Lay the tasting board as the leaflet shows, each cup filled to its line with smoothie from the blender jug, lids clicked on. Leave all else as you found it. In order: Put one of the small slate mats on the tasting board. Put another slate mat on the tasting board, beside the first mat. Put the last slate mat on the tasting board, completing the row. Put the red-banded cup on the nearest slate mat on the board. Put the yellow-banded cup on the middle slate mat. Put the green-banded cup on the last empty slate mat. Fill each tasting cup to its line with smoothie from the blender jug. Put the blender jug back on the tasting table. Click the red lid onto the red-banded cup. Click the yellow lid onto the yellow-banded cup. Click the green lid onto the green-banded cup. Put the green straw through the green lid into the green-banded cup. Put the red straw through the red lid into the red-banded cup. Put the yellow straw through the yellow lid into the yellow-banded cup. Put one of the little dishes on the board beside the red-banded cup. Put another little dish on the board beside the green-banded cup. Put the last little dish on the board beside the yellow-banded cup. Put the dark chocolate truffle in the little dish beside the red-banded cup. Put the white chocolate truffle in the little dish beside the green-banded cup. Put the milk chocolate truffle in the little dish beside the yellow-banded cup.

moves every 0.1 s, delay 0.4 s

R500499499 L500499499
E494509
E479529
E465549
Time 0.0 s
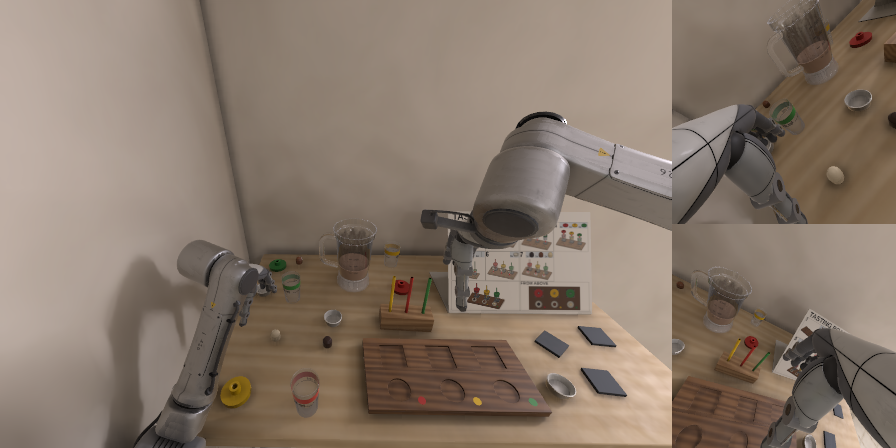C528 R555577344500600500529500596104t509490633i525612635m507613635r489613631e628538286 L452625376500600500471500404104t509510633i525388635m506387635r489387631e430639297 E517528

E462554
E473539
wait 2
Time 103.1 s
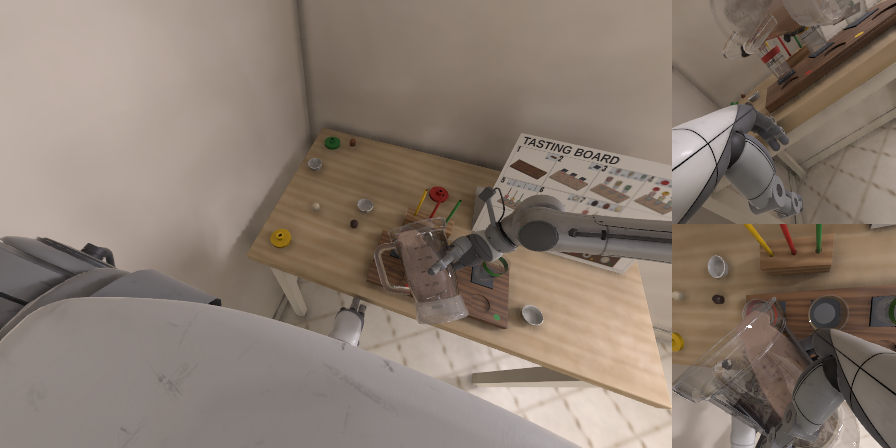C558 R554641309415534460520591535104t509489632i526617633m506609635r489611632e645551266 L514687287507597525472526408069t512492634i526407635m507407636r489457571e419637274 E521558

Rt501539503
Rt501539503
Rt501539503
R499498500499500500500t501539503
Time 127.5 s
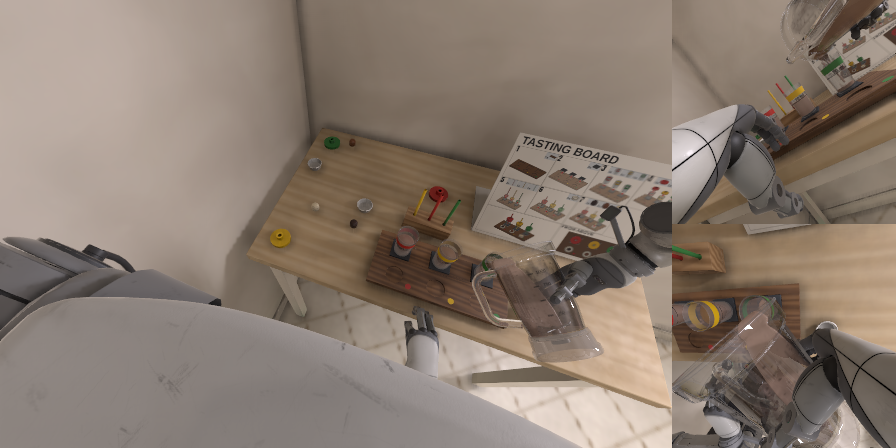C558 R607636291416529455523595519104t509489632i526617633m506609635r489610632e654539241 L552674282506582557491557419069t512492634i526407635m507407636r489457571e463642254 E521558

Rt501539503
Rt501539503
Rt501539503
Rt501539503
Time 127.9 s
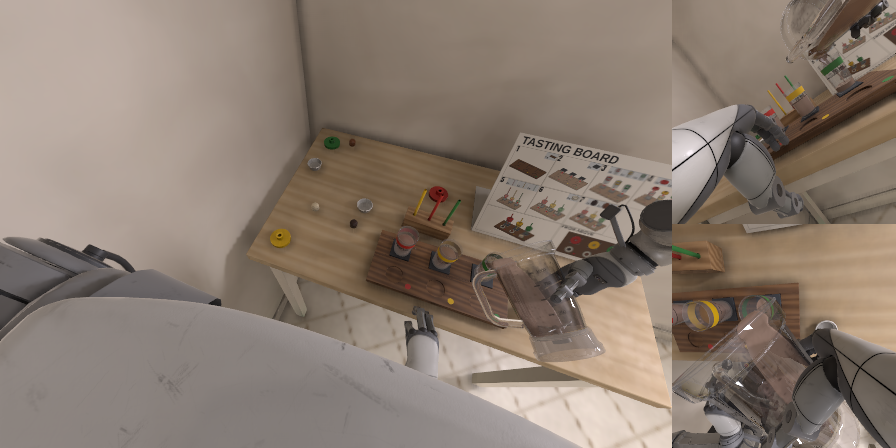C558 R607636291416529454523596518104t509489632i526617633m506609635r489610632e654539241 L552674282506582557491557419069t512492634i526407635m507407636r489457571e463642254 E521558

Rt501539503
Rt501539503
Rt501539503
Rt501539503
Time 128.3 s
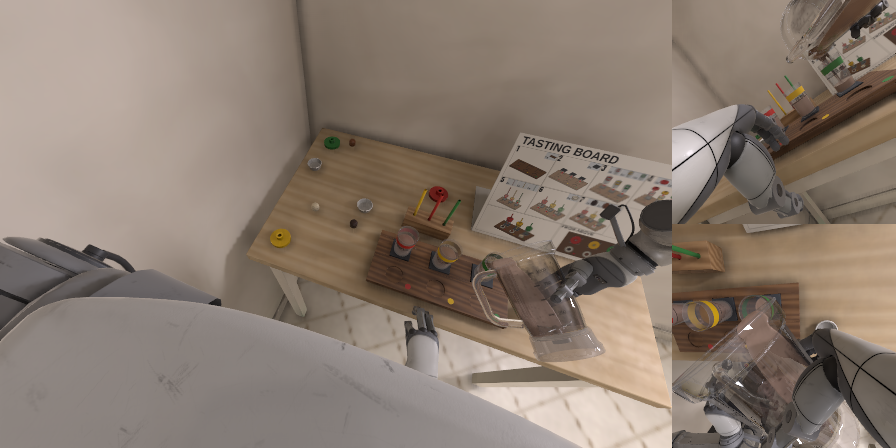C558 R607636291416529454523596518104t509489632i526617633m506609635r489610632e654539241 L552674282506582557491557419069t512492634i526407635m507407636r489457571e463642254 E521558

Rt501539503
Rt501539503
Rt501539503
Rt501539503
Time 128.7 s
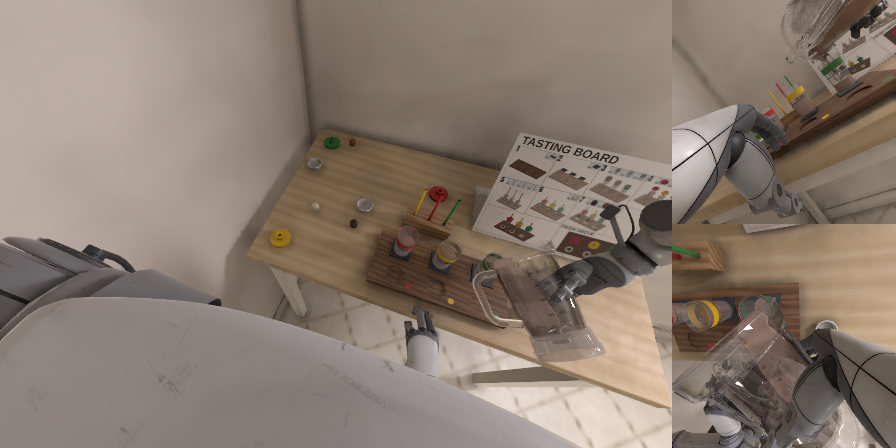C558 R607636291416529454523596518104t509489632i526617633m506609635r489610632e654539241 L552674282506582557491557419069t512492634i526407635m507407636r489457571e463642254 E521558

Rt501539503
Rt501539503
Rt501539503
Rt501539503
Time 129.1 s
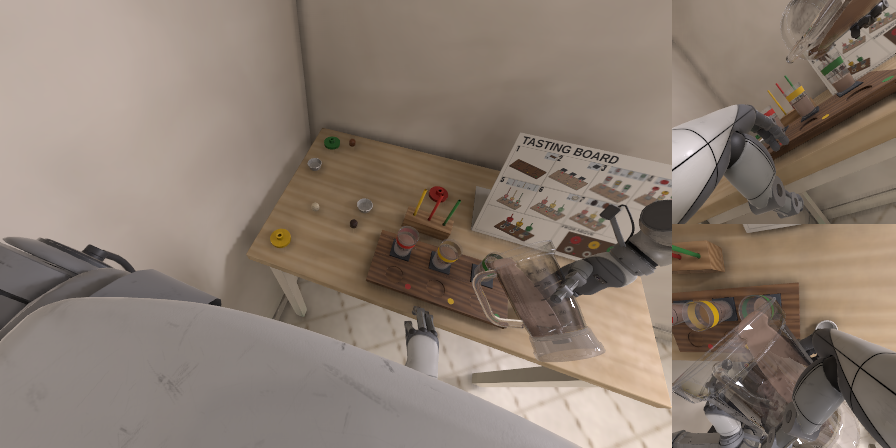C558 R607636291416529454523596518104t509489632i526617633m506609635r489610632e654539241 L552674282506582557491557419069t512492634i526407635m507407636r489457571e463642254 E521558

Rt501539503
Rt501539503
Rt501539503
Rt501539503
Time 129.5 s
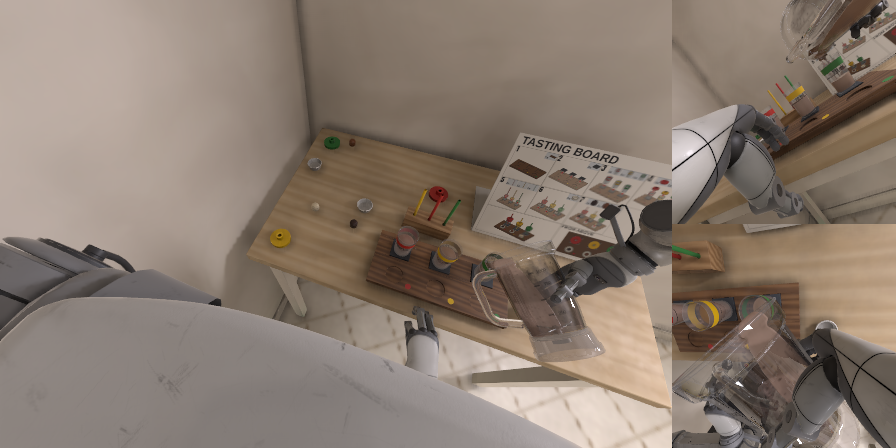C558 R607636291416529454523596518104t509489632i526617633m506609635r489610632e654539241 L552674282506582557491557419069t512492634i526407635m507407636r489457571e463642254 E521558

Rt501539503
Rt501539503
Rt501539503
Rt501539503
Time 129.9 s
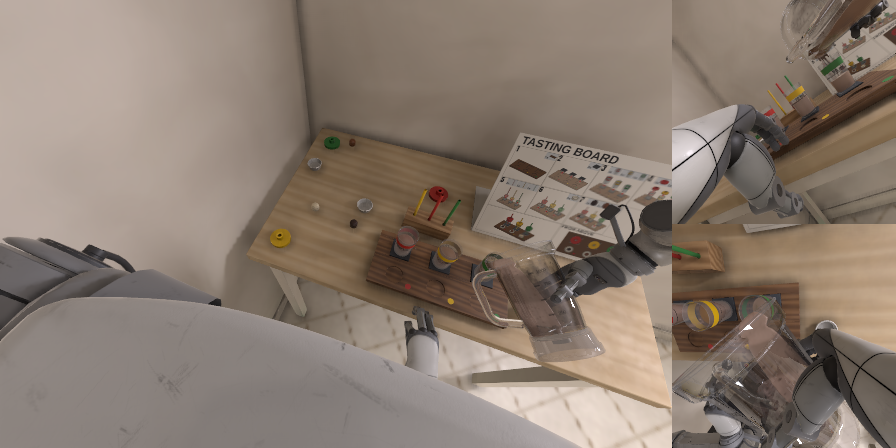C558 R607636291416529454523596518104t509489632i526617633m506609635r489610632e654539241 L552674282506582557491557419069t512492634i526407635m507407636r489457571e463642254 E521558

Rt501539503
Rt501539503
R498498500499500500500t501539503
Rt501539503
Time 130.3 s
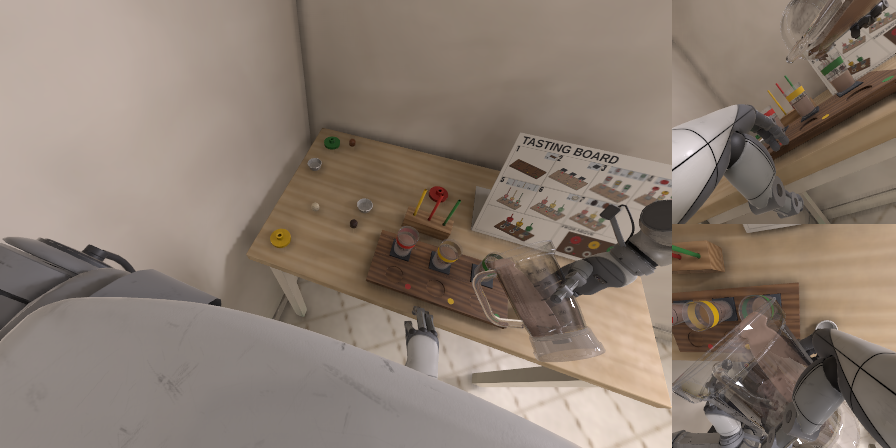C558 R607636291416529454523596518104t509489632i526617633m506609635r489610632e654539241 L552674282506582557491557419069t512492634i526407635m507407636r489457571e463642254 E521558

Rt501539503
Rt501539503
Rt501539503
Rt501539503
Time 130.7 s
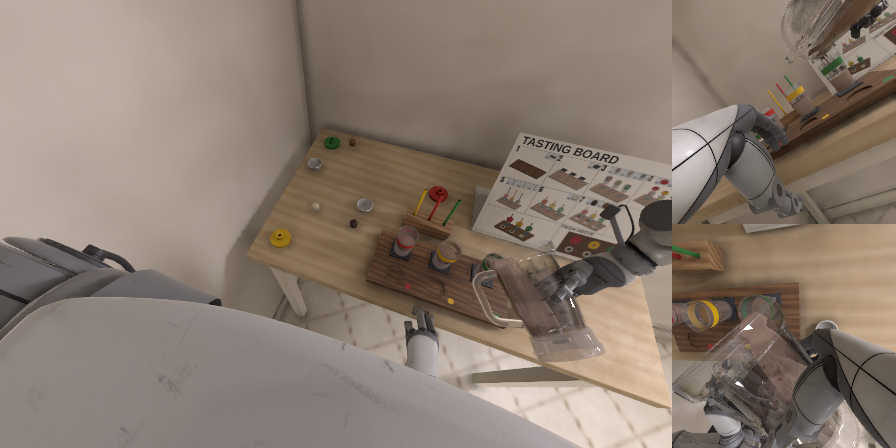C558 R607636292416529454523596518104t509489632i526617633m506609635r489610632e654539242 L552674282506582557491557419069t512492634i526407635m507407636r489457571e463642254 E521558

Rt501539503
Rt501539503
Rt501539503
Rt501539503
